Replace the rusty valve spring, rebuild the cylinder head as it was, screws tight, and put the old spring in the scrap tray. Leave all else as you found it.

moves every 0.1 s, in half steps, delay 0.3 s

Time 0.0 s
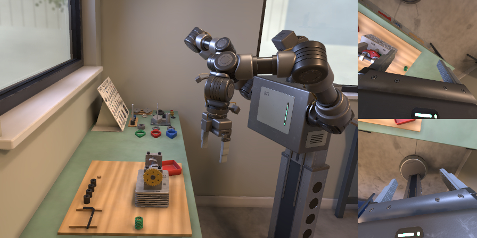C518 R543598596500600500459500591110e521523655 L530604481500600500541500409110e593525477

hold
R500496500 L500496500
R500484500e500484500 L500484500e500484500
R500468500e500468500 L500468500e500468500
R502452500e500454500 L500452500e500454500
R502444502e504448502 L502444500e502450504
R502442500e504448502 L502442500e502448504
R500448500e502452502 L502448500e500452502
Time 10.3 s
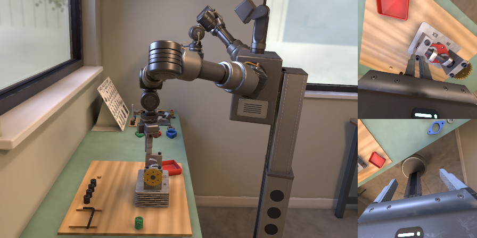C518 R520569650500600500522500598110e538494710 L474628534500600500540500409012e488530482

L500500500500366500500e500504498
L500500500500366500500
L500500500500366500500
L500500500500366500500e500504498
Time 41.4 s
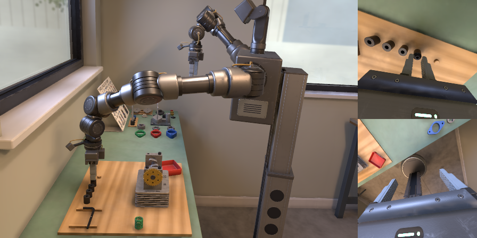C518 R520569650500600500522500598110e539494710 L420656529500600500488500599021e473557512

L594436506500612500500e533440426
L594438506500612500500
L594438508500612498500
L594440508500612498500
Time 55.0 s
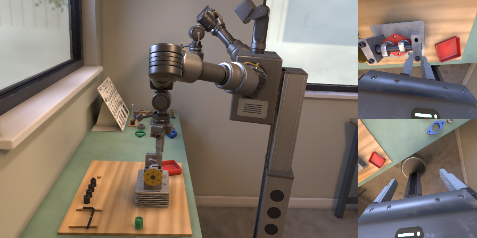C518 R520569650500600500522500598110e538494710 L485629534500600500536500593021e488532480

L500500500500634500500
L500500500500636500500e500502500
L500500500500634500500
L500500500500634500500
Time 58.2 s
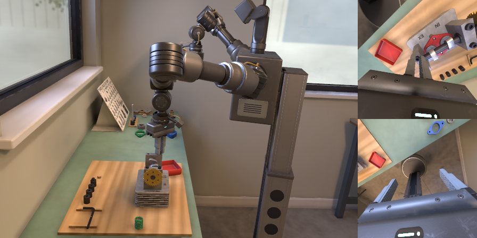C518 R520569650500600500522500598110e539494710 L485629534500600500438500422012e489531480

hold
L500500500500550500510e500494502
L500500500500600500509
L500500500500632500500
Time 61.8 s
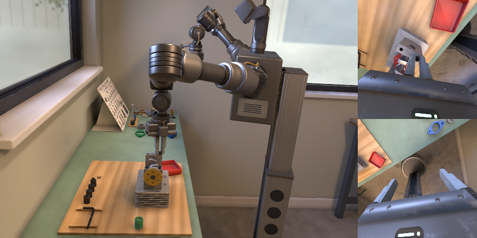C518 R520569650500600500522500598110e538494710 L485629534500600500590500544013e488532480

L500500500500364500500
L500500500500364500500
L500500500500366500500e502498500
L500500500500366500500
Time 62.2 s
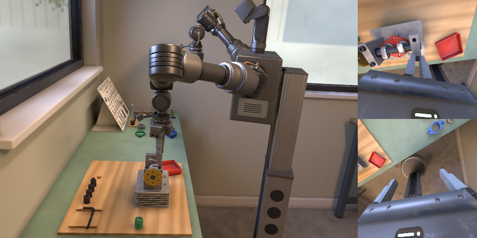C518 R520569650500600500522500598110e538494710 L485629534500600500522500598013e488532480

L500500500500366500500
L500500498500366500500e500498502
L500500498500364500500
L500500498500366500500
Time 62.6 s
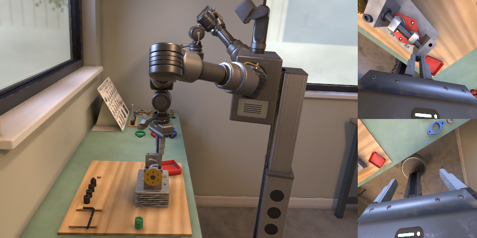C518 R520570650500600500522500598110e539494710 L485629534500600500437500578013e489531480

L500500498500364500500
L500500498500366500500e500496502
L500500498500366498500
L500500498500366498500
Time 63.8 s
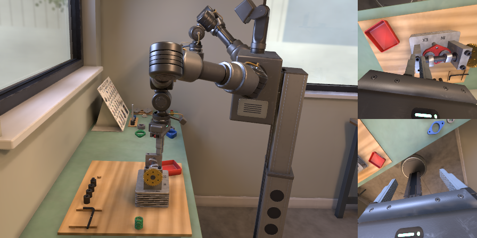C518 R520569650500600500522500598110e538494710 L485629534500600500471500404013e489531480

L500500498500630500500e500500502
L500500500500634500500
L500500502500634500500
L502500502500634500500e500500500
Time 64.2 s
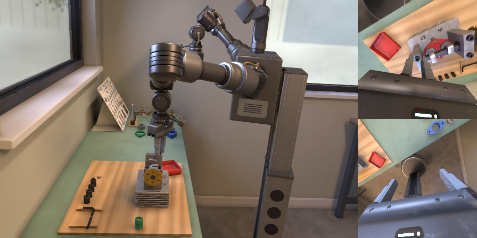C518 R520569650500600500522500598110e538494710 L485629534500600500436500423022e489531480

L500498500500634500500
L500498500500636500500
L500500500500634500500e498500502
L502500498500636500500
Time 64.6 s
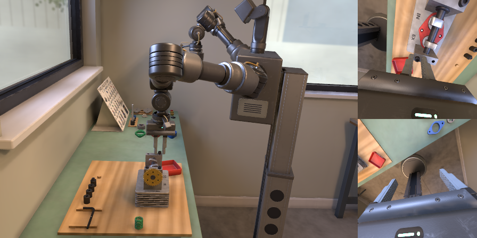C518 R520570650500600500522500598110e538494710 L485629534500600500400500502022e488531480

L500500498500634502500
L500500500500636500500e500500498
L500500500500634500500
L500500500500634500500e500496502
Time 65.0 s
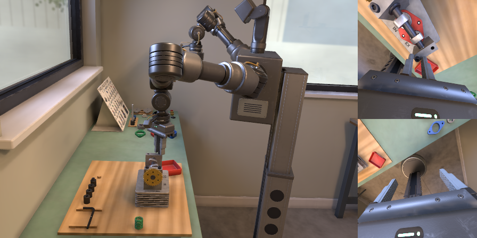C518 R520569650500600500522500598110e538494710 L485629534501600500440500580022e488531480

L500500500502634500500
L500500500500634500500
L500500500500636500500e500500500
L502500500500636500500
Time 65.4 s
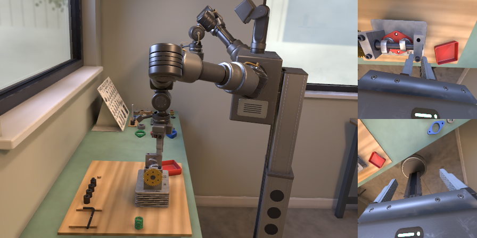C518 R520569650500600500522500598110e538494710 L485629534500600500524500597022e488532480

L500500502500636500500
L500498500500636500500e500498500
L500500500500636500500
L500500500500634500500
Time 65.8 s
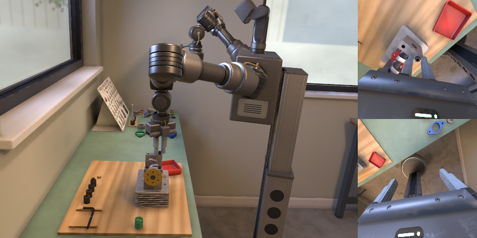C518 R520569650500600500522500598110e539494710 L485629534500600500591500541022e488532480

L500500500500634500500e500500500
L500500500500616500479
L500500500500536500500
L502500500500442498500
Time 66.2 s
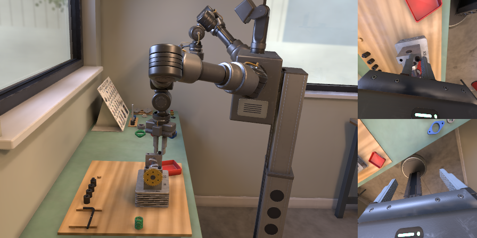C518 R520569650500600500522500598110e538494710 L485629534500600500589500454022e488532480

L502498500500382500500e500496500
L500498500500366500500
L500498500500364500500e502494500
L500498500500366500500
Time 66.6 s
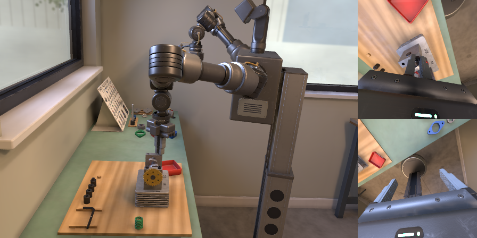C518 R520569650500600500522500598110e538494710 L485629534500600500585500447013e488532480

L500498500500364500500
L500498500500366500500e500496502
L500498500500364500500
L500498500500366500500
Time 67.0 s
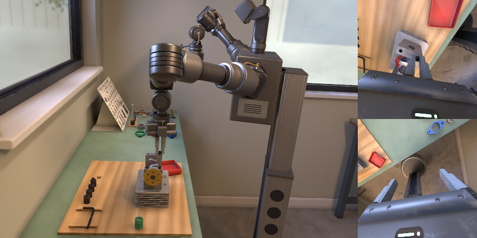C518 R520569650500600500522500598110e539494710 L485629534500600500594500533012e489532480

L498498500500366500500e502498500
L498498500500364500500
L498498500498366500500
L498498500498366500500e498496504
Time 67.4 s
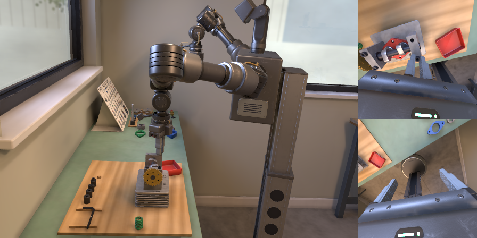C518 R520569650500600500522500598110e538494710 L485629534500600500532499595012e489532480

L498498500498366500500
L498498500500366500500
L500498498500366500500e502496500
L500498498500364500500
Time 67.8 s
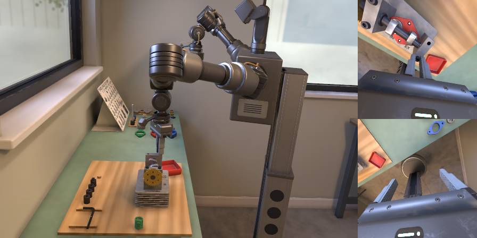C518 R520569650500600500522500598110e539494710 L485629534501600500447500585012e489532480

L500498498498366500500
L500498498498366500500e498496506
L500498498498366500500
L500496498500366500500
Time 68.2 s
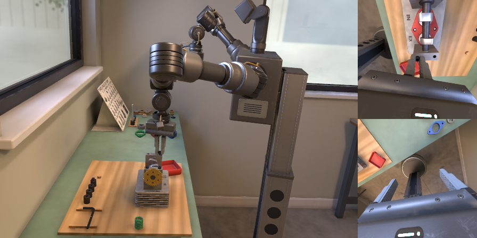C518 R520569650500600500522500598110e538494710 L485629534500600501401500510012e489531480

L500494500500366500500e502496500
L500496500500374500500
L500498500500414500500
hold
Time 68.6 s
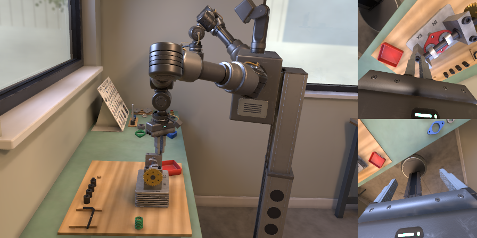C518 R520569650500600500522500598110e538494710 L485628534500600500429500429012e488531480

L502498500500492500500
hold
hold
L500500500
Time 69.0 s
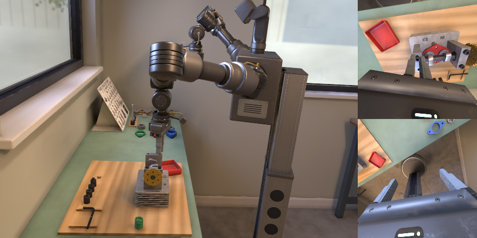C518 R520569650500600500522500598110e539494710 L485628534500600500471500404012e489531480

L500496500
L500490500
L500480500
L500470500
L490462497500518500500e512470495
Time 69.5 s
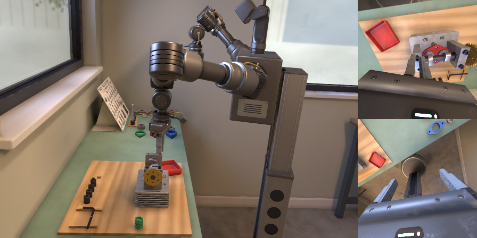C518 R520569650500600500522500598110e539494710 L485627534500600500471500404012e489530480

L474460494500548500500e514470493
L447466489500580500500e512480493
L419482483500598500500e504494496
L401506478500606500500e494506506
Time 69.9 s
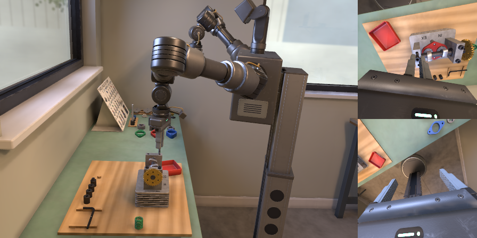C518 R520569650500600500522500598110e539494710 L484621534500600500464500407012e490527479

L397530475500608500500e483516517
L399546477500610502500e474532524
L401552478500610502500e470542526
L403554478500610502500e470546526
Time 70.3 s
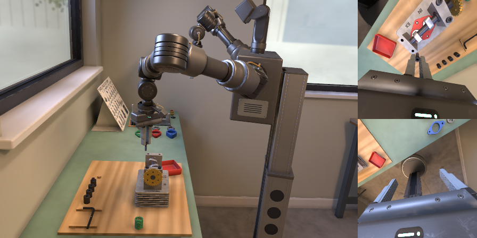C518 R520569650500600500522500598110e538494710 L468619530501600501416501446012e492525479

L405556478500608502500e468548536
L403556478500610502500e467552540
L401556478500610502500e467552546
L401556480500610502500e464556558
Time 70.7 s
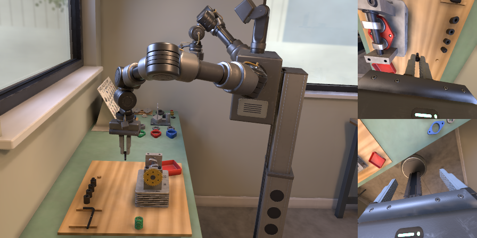C518 R520569650500600500522500598110e538494710 L450629526501600501401501516012e486532484

L403558480500610502500e464560568
L417556483500602502500e467560570
L439554486500586502500e476554561
L464544494500562502500
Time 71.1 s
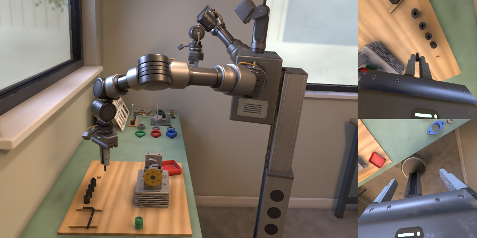C518 R520569650500600500522500598110e538494710 L431639521501600500437500578012e480541493

L486532497500532502500
L496516500
hold
hold
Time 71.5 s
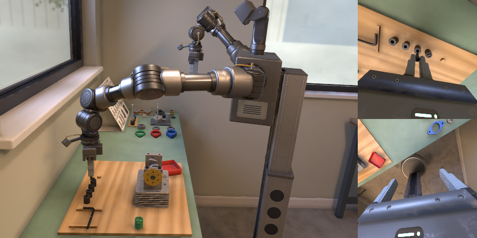C518 R520570650500600500522500598110e539495710 L420649519501600500484500599012e475552505

hold
hold
hold
hold
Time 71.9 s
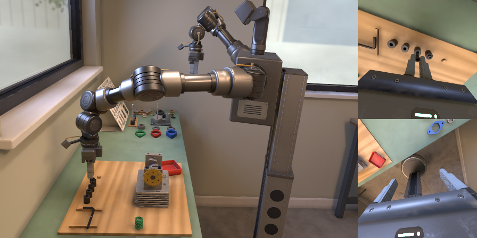C518 R520569650500600500522500598110e539495710 L420650519500600500485500599012e474553506

hold
L502500500
hold
L502504500
L500508500e500516498
L500512500e500520500
L502512500
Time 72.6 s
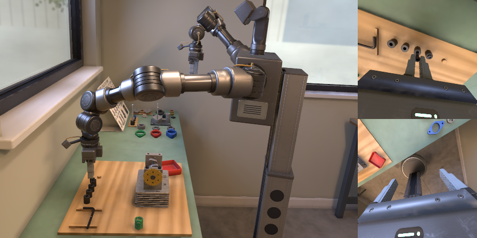C518 R520569650500600500522500598110e539495710 L420650519500600500485500599012e474553505

L500510500
L500512500
L500512500
L500512500
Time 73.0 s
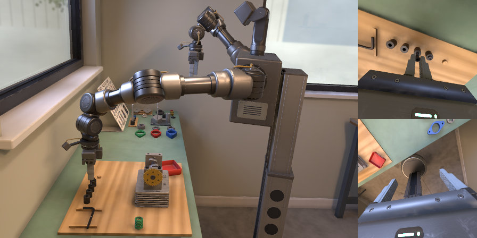C518 R520569650500600500522500598110e540495710 L420653519500600500485500599012e474556505

L500512500
L500512500
L502512500
L500512500
